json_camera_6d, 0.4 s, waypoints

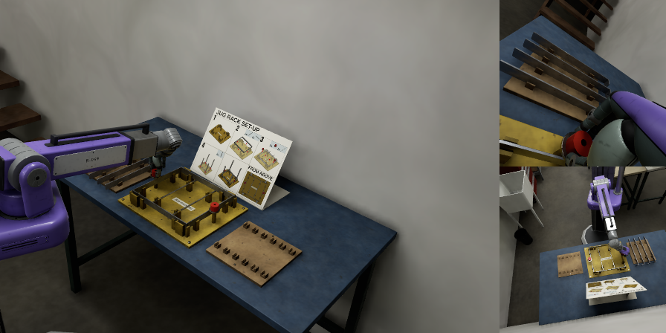R -383 22 1938, -9 86 50, -55 -46 70, 23, tips 16 27 122, 21 66 123, 4 65 123, -13 59 120, -27 61 107. Base. Camera 1105, 9 -86 -50
{"arm": {"position": [-0.383, 0.022, 1.938], "rotation": [-0.832, 0.207, -0.515, -0.547, -0.461, 0.699], "gripper": 0.023, "thumb": [0.016, 0.027, 0.122], "index": [0.021, 0.066, 0.123], "middle": [0.004, 0.065, 0.123], "ring": [-0.013, 0.059, 0.120], "little": [-0.027, 0.061, 0.107]}, "base": [0.000, 0.000, 0.000]}

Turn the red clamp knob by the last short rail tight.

{"arm": {"position": [-0.384, 0.022, 1.939], "rotation": [-0.942, 0.083, -0.326, -0.322, -0.499, 0.805], "gripper": 0.009, "thumb": [0.018, 0.054, 0.111], "index": [0.020, 0.048, 0.118], "middle": [0.005, 0.057, 0.120], "ring": [-0.013, 0.059, 0.120], "little": [-0.027, 0.062, 0.107]}, "base": [0.000, 0.000, 0.000]}
